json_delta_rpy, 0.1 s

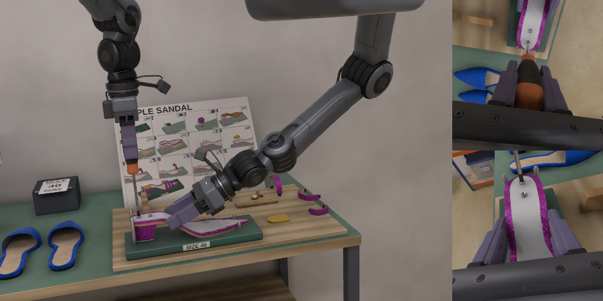R 411 41 78, 55 70 -45, 79 -62 0, 54. L 458 98 242, 0 0 -100, -81 58 0, 30. Base. Camera -415 716 504, 67 -70 -25, -74 -67 -7

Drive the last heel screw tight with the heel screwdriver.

{"right": {"grip": 0.53}, "left": {"grip": 0.23}}
